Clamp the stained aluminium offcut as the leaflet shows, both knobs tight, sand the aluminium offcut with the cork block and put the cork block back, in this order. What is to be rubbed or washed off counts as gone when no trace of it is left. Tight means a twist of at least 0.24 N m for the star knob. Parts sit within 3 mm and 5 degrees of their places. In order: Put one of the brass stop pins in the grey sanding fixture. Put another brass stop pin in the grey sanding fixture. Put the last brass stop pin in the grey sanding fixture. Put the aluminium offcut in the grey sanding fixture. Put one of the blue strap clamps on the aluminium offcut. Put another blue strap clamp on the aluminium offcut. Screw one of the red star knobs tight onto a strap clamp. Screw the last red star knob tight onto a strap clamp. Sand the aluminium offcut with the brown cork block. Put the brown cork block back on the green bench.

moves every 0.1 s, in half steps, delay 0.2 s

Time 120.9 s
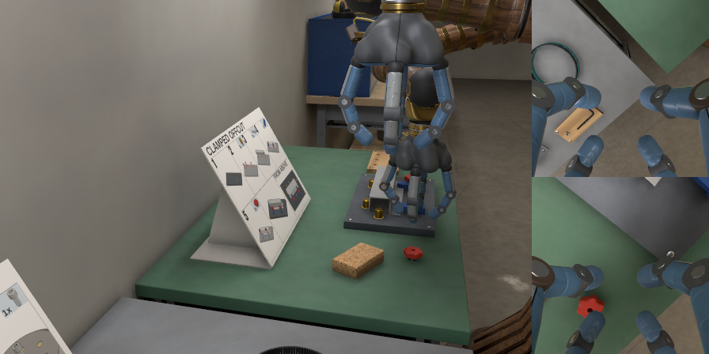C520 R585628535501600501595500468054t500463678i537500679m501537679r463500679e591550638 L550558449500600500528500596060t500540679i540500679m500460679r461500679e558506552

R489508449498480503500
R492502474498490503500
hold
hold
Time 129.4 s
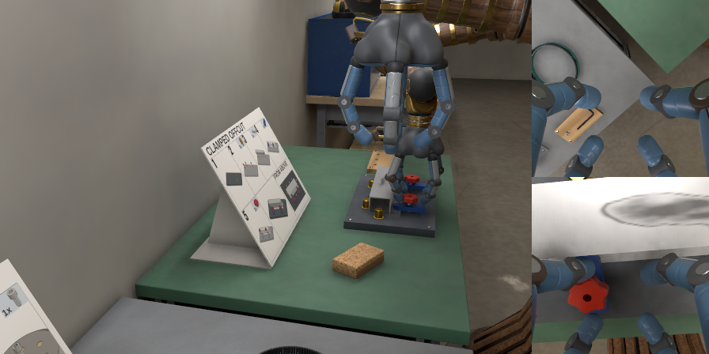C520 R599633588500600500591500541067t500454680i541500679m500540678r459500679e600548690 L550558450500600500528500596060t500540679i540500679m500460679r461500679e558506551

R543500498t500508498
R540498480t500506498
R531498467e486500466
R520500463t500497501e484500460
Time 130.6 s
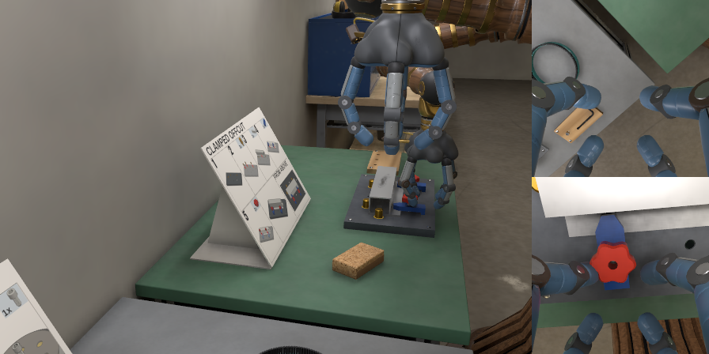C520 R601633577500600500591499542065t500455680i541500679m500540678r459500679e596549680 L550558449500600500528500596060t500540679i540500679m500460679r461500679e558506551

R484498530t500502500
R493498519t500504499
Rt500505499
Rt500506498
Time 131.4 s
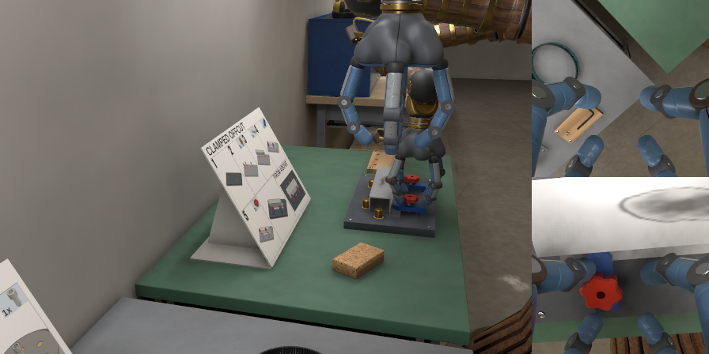C520 R597633583500600500591500541067t500454680i541500679m500540678r459500679e598548685 L550558449500600500528500596060t500540679i540500679m500460679r461500679e558506551

R518498532t500510497
R529498529
R540498515t500509497
R543500498
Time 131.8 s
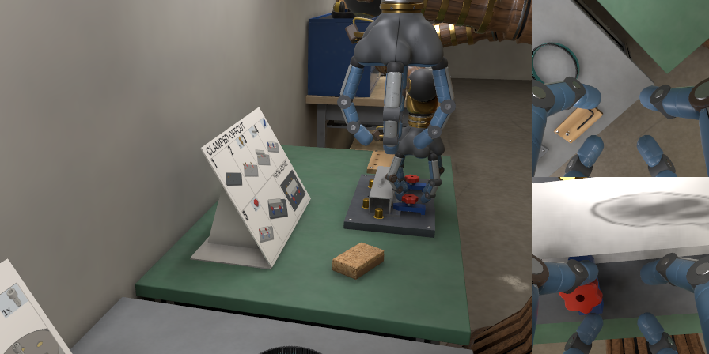C520 R600633589500600500591500541062t500459679i541500679m500540678r459500679e600548691 L550558450500600500528500596060t500540679i540500679m500460679r461500679e558506551

R538500483t500503499e492502481
R530500474t500499500
R521500466t500496501
R511500462t500494502
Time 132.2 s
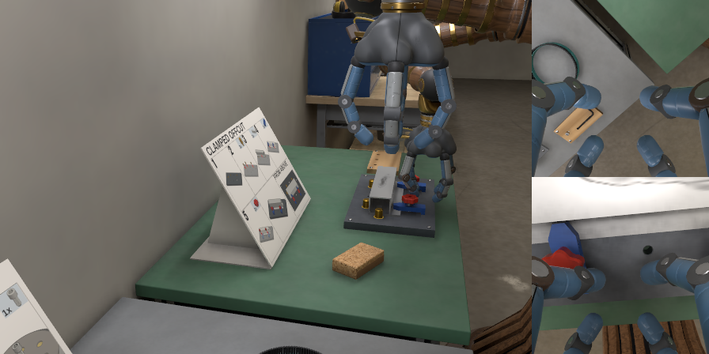C520 R608633586500600500591500541054t500467676i541500679m500540678r459500679e599549689 L550558449500600500528500596060t500540679i540500679m500460679r461500679e558506551

R498500461t500492503
R486500466t500491504
R472500476t500490504
R464500490t500489504
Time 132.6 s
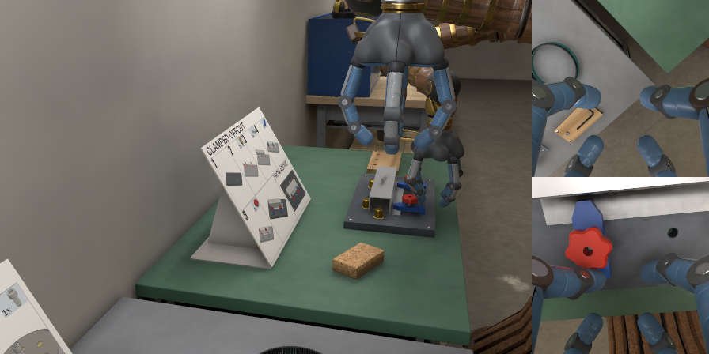C520 R607633578500600500591500542057t500464677i541500679m500540678r459500679e597550681 L550558449500600500528500596060t500540679i540500679m500460679r461500679e558506551

R464500506t500490503
R467500520
R476498528
R484498530t500501499
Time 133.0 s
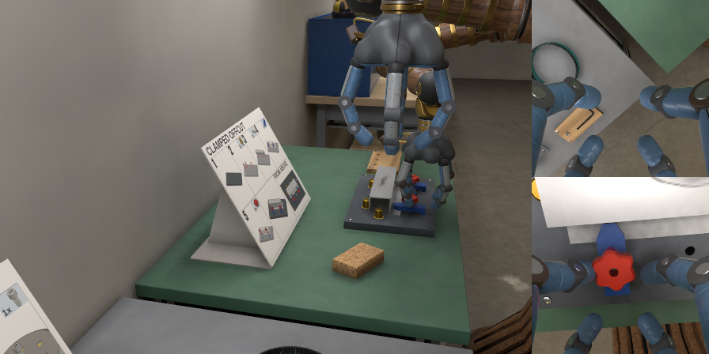C520 R600633578500600500591499542068t500452681i541500679m500540678r459500679e597550681 L550558449500600500528500596060t500540679i540500679m500460679r461500679e558506551

R494498534t500504499
R502500536t500506498
R513500533t500507498
R525498529t500508498e509492524
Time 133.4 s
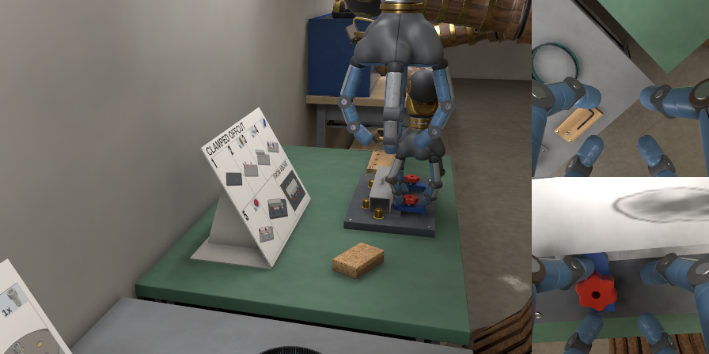C520 R598633586500600500591500541068t500452680i541500679m500540678r459500679e599549688 L550558450500600500528500596060t500540679i540500679m500460679r461500679e558506551

R536498517t500508498
R543498502t500508497
R542500485t500507498
R534500471
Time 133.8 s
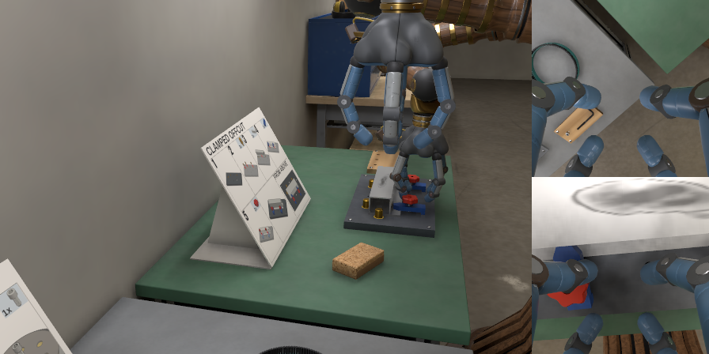C520 R605633589500600500592500540059t500462677i541500679m500540678r459500679e601548692 L550558450500600500528500596060t500540679i540500679m500460679r461500679e558506551

R523500462t500499501
R512500461t500495502
R499500462t500493502
R487500464t500491503
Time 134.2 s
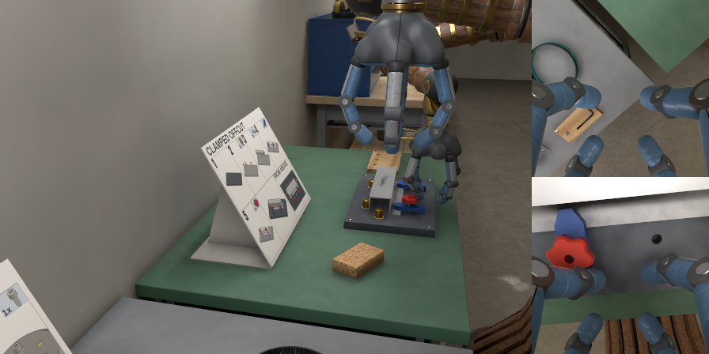C520 R609633583500600500591500541054t500466676i541500679m500540678r459500679e598550685 L550558449500600500528500596060t500540679i540500679m500460679r461500679e558506551

R473500475t500490503
R465500488t500490503
R463500503t500491503
R466500517t500493502
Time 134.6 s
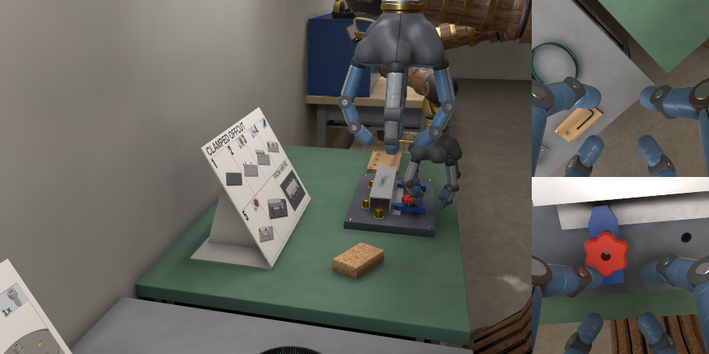C520 R604633577500600500591499542061t500460678i541500679m500540678r459500679e596551679 L550558449500600500528500596060t500540679i540500679m500460679r461500679e558506551

R475500527
R482500529t500501500
R482496517t500503499
R483494501t500505499
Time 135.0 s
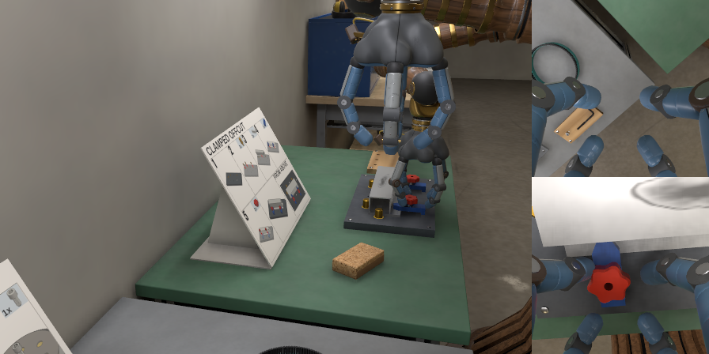C520 R597634582500600500591500542069t500452681i541500679m500540678r459500679e598550684 L550558450500600500528500596060t500540679i540500679m500460679r461500679e558506552

R490494485t500505499
R501496475t500504499
R506496483
Re497494493
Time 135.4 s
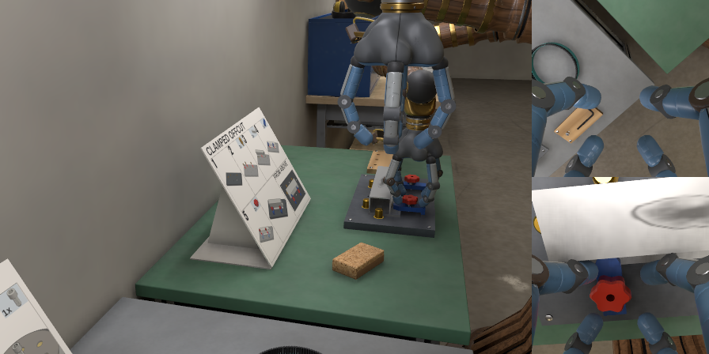C520 R595633579500600500591499541063t500457679i541500679m500540678r459500679e597549682 L550558450500600500528500596060t500540679i540500679m500460679r461500679e558506551

R503498502t500501500
hold
R502500501t500503500i497500500m500498500r503500500
R499498502t500505500i495500500m500496500r505500500
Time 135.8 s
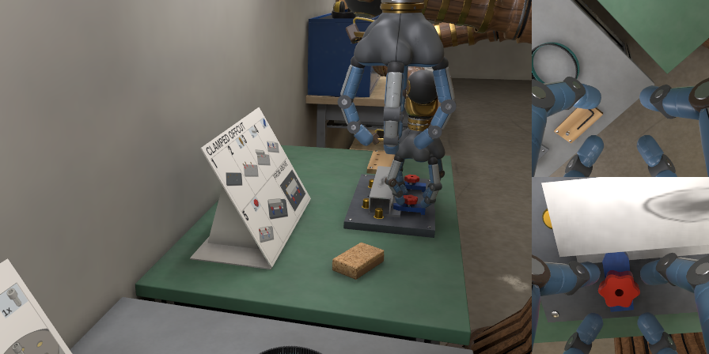C520 R596633578500600500591500541062t500459679i541500679m500540678r459500679e596548681 L550558450500600500528500596060t500540679i540500679m500460679r461500679e558506552

R496498502t500505500i495500500
R496498502t500505500i495500500m500496500r505500500
R496500502t500505500i495500500m500496500r505500500
R495500504t500505500i495500500m500496500r505500500
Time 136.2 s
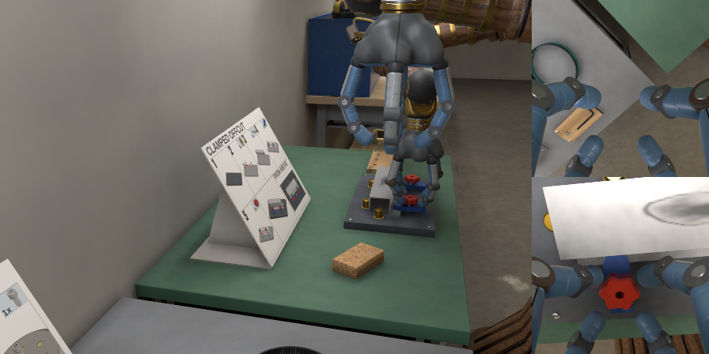C520 R595633578500600500591500541051t500466679i535500679m500536678r465500679e596548681 L550558449500600500528500596060t500540679i540500679m500460679r461500679e558506551

R495498504t500505500i495500500m500496500r505500500
Rt500505500i495500500m500496500r505500500
Rt500505500i495500500m500496500r505500500
Rt500505500i495500500m500496500r505500500
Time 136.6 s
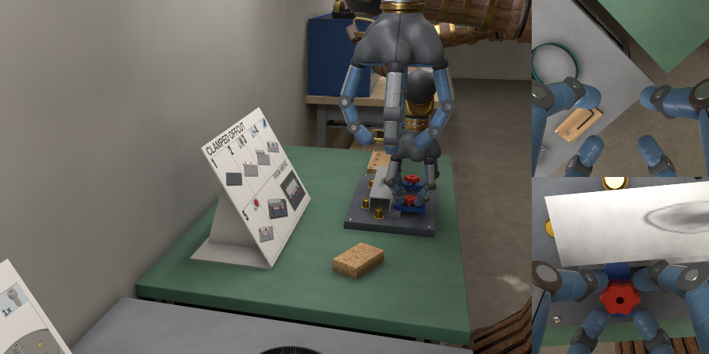C520 R593633579500600500591500541041t500471679i530500679m500532679r470500679e596548681 L550558450500600500528500596060t500540679i540500679m500460679r461500679e558506551

Rt500500499i498500500m500496501r506500500
Rt500499499i499500499m500496500r501500499
R503500502500504500500m500495500r500500499
R502500501500526500500i498500499m500499500r503500499
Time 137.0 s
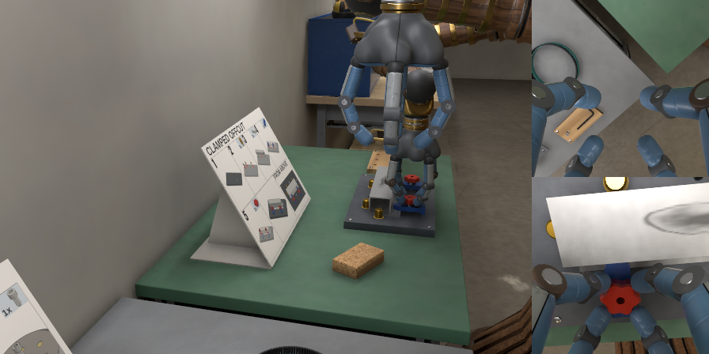C520 R593632579500600500591500541036t500472679i528500680m500527679r473500680e596548681 L550558449500600500528500596060t500540679i540500679m500460679r461500679e558506551

R502500501499548502500t500512495i482500492m500484492r520500491
R502500501499558502500t500523488i467500481m499469480r534500480
R502498501500560500500t500530482i458500471m498458470r543500470e506522501
R502498501500560500500m498459471
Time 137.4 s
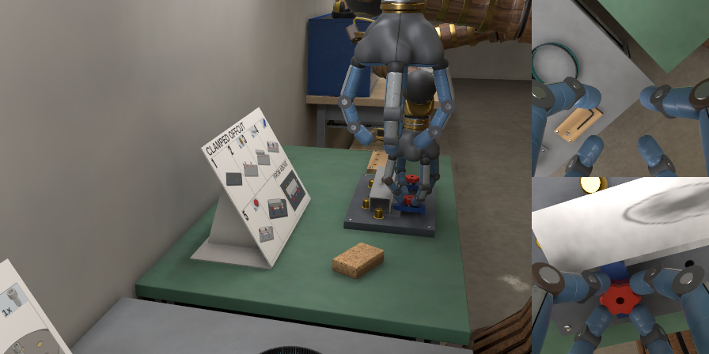C520 R593633579500600500600500507032t500474678i525501678m501525678r475500679e598552682 L550558450500600500528500596060t500540679i540500679m500460679r461500679e558506551

R503498502500560500500
R503496502500560500500m497460471
R503496502500558500500i460498472e505518499
R503496502500550500500
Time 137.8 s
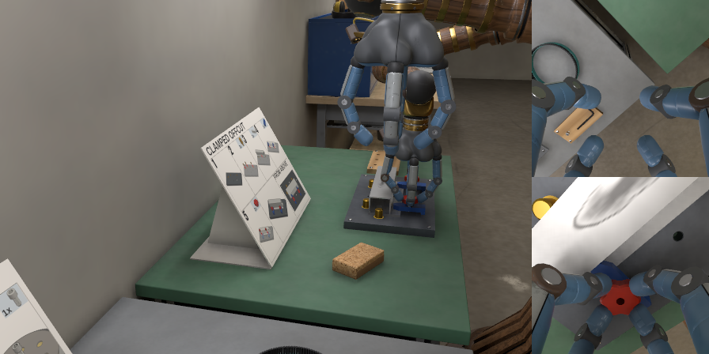C520 R593633579500600500594500467031t500475678i525501678m502525678r475500679e599557682 L550558449500600500528500596060t500540679i540500679m500460679r461500679e558506551

R503496502500542500500
R503496502500538500500
R503496502500538500500
R503496502500538500500
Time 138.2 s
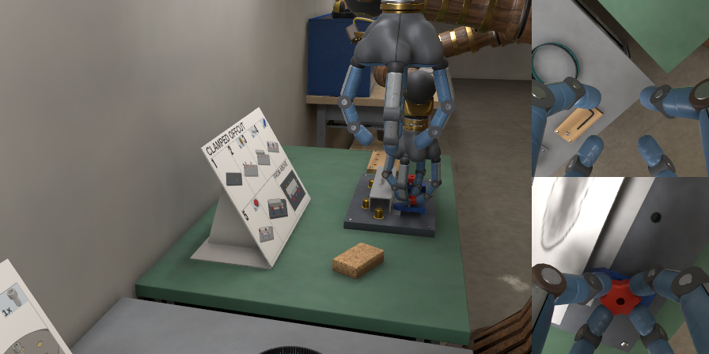C520 R593633579500600500576500435031t500474678i525500678m502525678r476500679e601561682 L550558449500600500528500596060t500540679i540500679m500460679r461500679e558506551

R503496502500538500500m495460471
R503496502500538500500e504510498
R503496502500538500500
R503496502500538500500
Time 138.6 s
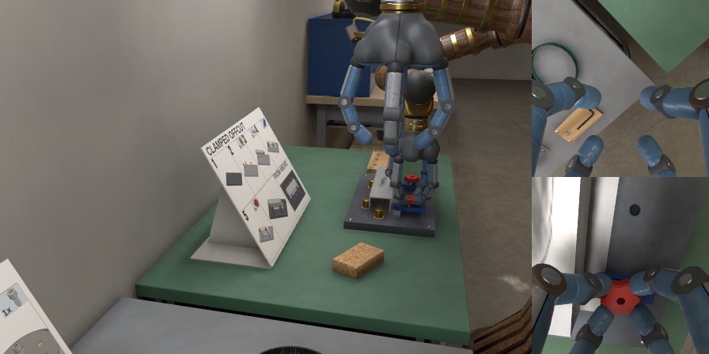C520 R593633579500600500554500416031t500474678i525500678m503525678r476501678e602564682 L550558449500600500528500596060t500540679i540500679m500460679r461500679e558506551

R505496503500540500500i459500472m493460471r541498471
R505496503500540500500
R506496501500536500500m491459471r540497471
R506496501500524500500
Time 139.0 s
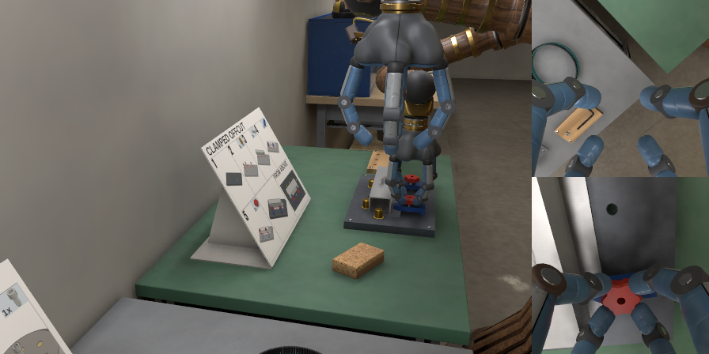C520 R593633579500600500530500404031t500474678i526498679m506525678r477504678e603568682 L550558449500600500528500596060t500540679i540500679m500460679r461500679e558506551

Ri458504471m487460471r538493472
hold
Rt501528482i458506471m484460471r538491472
Rt501522487i467504480m491466478r530493480
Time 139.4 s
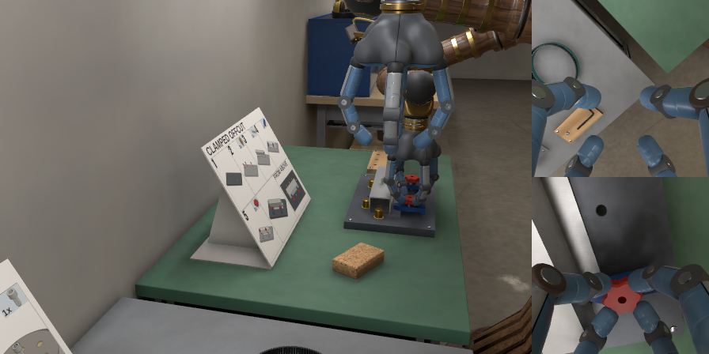C520 R593633578499600501525501403031t500474678i527497679m507525678r478505678e604569681 L550558449500600500528500596060t500540679i540500679m500460679r461500679e558506551

Rt500508497i488502495m496488495r511497495
R511494502t500499500i500500501m500501500r499500500
Rt500499500i501500500m500501500
R512496500t500499499i502500500m500501499r499500499
R512498500t500499499i503500500m500502500r500500498
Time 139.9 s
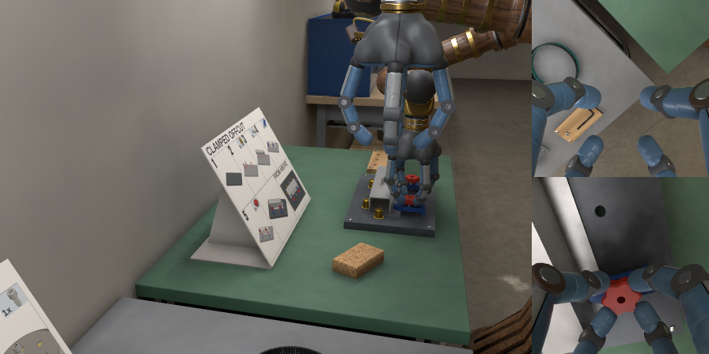C520 R594632579500600500523501403036t500471679i527497679m507526678r473505680e604569682 L550558450500600500528500596060t500540679i540500679m500460679r461500679e558506552

R510496499t500496499i506501500m499506500r496499498
R508476498t500492500i507502500m496508501r493497498
R504454498t500497500i502502499m495504500r497496497
R493446489500502500500t500495500i505501500m495507500r493497499e482470487
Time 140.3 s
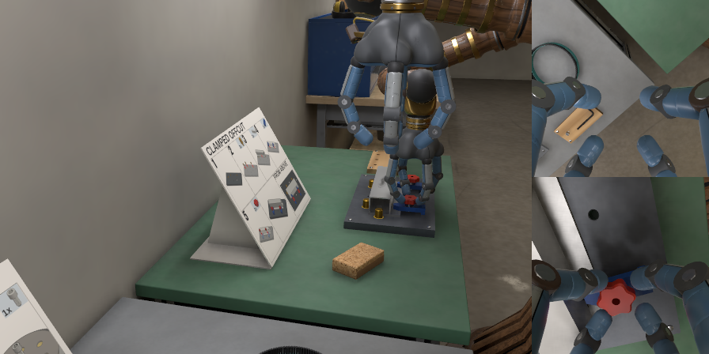C520 R595629578500600500522500402048t500465678i534499679m505532679r467503678e604569681 L550558450500600500528500596060t500540679i540500679m500460679r461500679e558506551

R482450473t500491500i510501500m497510500r490498501e476468469
R465464449500504500500t500485500i515501500m498516500r486499501e474474447
R455480428500506500500t500483500i518501500m499518500r483500501e473480428
R446492419500506500500t500483500i518500500m499519500r482500500e475482417
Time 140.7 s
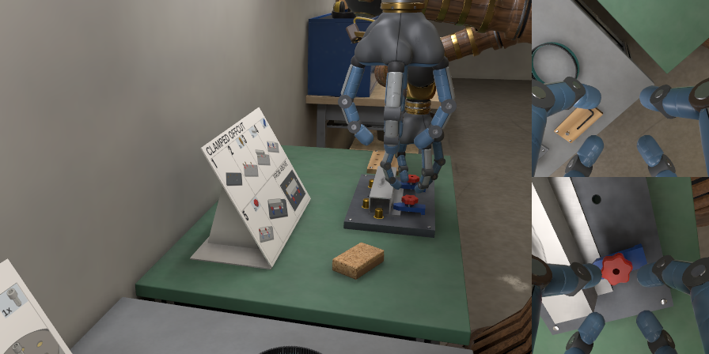C520 R589620570500600500519500402072t500453679i545500679m501545678r455500678e599563674 L550558450500600500528500596060t500540679i540500679m500460679r461500679e558506551

R444498415499506502500t500486500i516500500m500516500r484500500e480486413
R442502414499508502500i511500500e484486414
R442506414499508502500m500505500e488484411
R443508417498508503500e492484409
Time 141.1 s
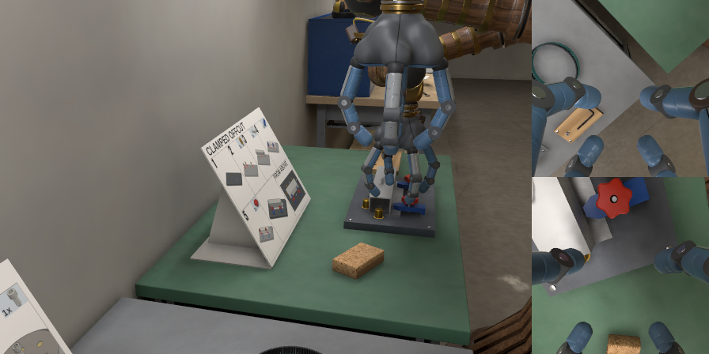C520 R578620553501600501515501401105t500437679i561500679m500562679r438500679e594559655 L550558449500600500528500596060t500540679i540500679m500460679r461500679e558506552

R444512415498506503500e499488408
R442514414498506503500e504488404
R441518416498508503500e509486400
R443518417498508503500e514482399
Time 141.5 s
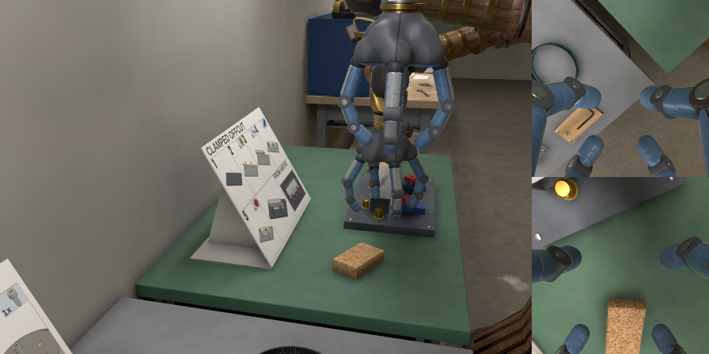C520 R564622534502600501510501400108t500436679i564500679m500563679r437500679e593555634 L550558450500600500528500596060t500540679i540500679m500460679r461500679e558506552

R447516421497506505500
R458514437497504505500
R470510456497504505500
R484504481
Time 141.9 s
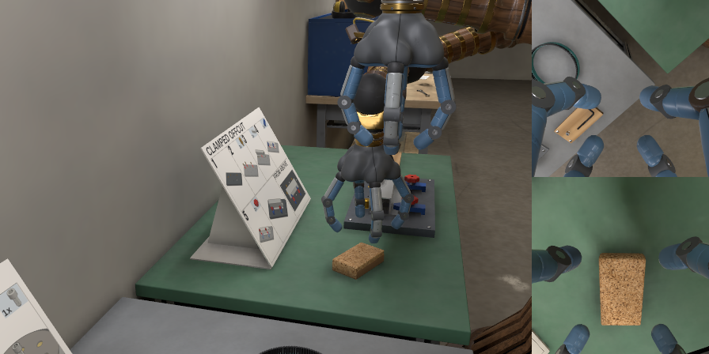C520 R552627516502600501505501400108t500436679i564500679m500563679r437500679e597552612 L550558449500600500528500596060t500540679i540500679m500460679r461500679e558506552

R495500497
hold
hold
R502520501
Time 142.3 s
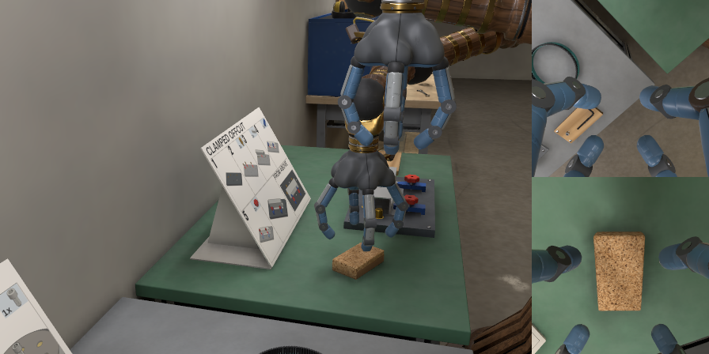C520 R550627515500600500504500400108t500436679i564500679m500563679r437500679e598551608 L550558450500600500528500596060t500540679i540500679m500460679r461500679e558506552

R502542501502500501500
R503550502
R503544502t500502500i497500500m500498500r502500500
R502540504t500505500i495500500m500495500r505500500
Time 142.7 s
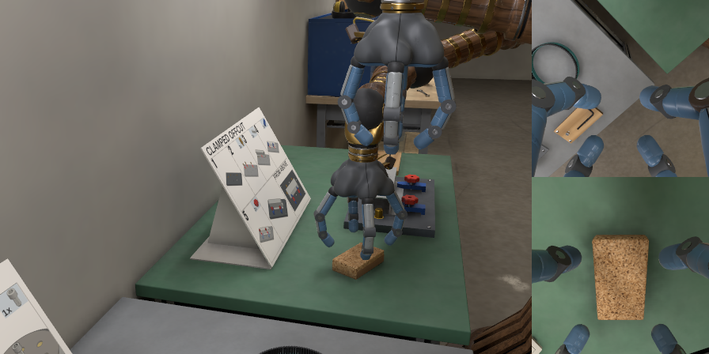C520 R550635515500600501504501400108t500436679i564500679m500563679r437500679e599555607 L550558449500600500528500596060t500540679i540500679m500460679r461500679e558506552

R503532502i495500500
R503520502t500505500i495500500m500495500r505500500
Rt500504500i495500500m500495500r505500500
Rt500504500i495500500m500495500r505500500
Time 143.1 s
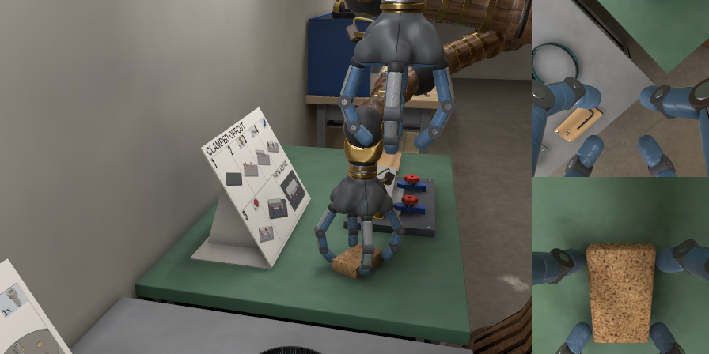C520 R550642515500600501504501400098t500441679i559500679m500559679r441500679e601558605 L550558450500600500528500596060t500540679i540500679m500460679r461500679e558506552

Rt500504500i495500500m500495500r505500500
Rt500505499i492500498m500493499r507500499
Rt500516495i475500492m499476492r524500492
Rt500528490i460499484m499461484r539501484
Rt500531488i458497481m497458481r542503481
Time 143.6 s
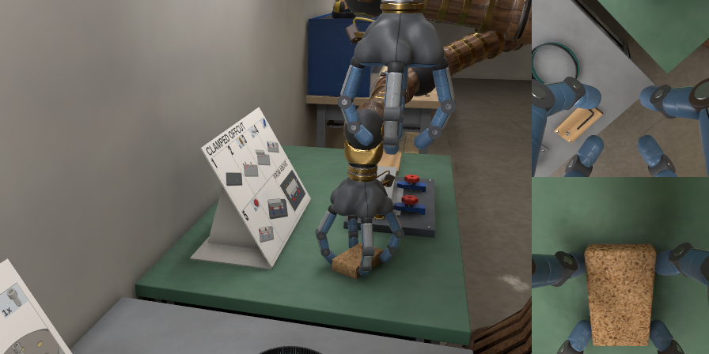C520 R550642515500600501504501400090t500445679i554501679m501554679r446499679e601559606 L550558450500600500528500596060t500540679i540500679m500460679r461500679e558506552

Ri465489484m492464484r536509484
Ri470481487m487469487r531515487
Ri472474488m484471488r528521488
Ri472472487m483471487r528523487
